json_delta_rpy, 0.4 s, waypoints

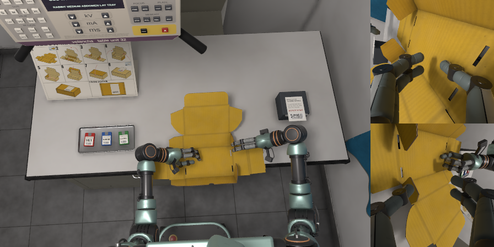R 479 -184 923, 0 76 -64, -14 64 76, 58, tips 0 -38 145, 12 37 147, -12 37 147. L 459 0 832, -1 -82 -57, -33 54 -77, 25, tips 0 21 145, 12 -21 147, -12 -21 146. Base. Camera 128 66 2234, 33 -2 -94, -5 -100 1

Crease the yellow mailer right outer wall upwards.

{"right": {"position": {"x": -2.4, "y": -7.9, "z": -4.0}, "rotation": {"roll": 1.2, "pitch": 0.5, "yaw": -0.9}, "grip": 0.45, "thumb": {"thumb_x": 0.0, "thumb_y": 1.9, "thumb_z": 0.0}, "index": {"index_x": 0.0, "index_y": -2.3, "index_z": 0.0}, "middle": {"middle_x": 0.0, "middle_y": -1.8, "middle_z": 0.0}}, "left": {"position": {"x": -2.1, "y": 0.1, "z": -6.0}, "rotation": {"roll": 0.2, "pitch": 0.4, "yaw": 0.0}, "grip": 0.34, "thumb": {"thumb_x": 0.0, "thumb_y": 17.9, "thumb_z": 2.5}, "index": {"index_x": 0.0, "index_y": 0.3, "index_z": -0.4}, "middle": {"middle_x": 0.0, "middle_y": 0.5, "middle_z": -0.4}}, "base": {"forward": 0.5, "left": -0.8, "turn_left": 0.0}}
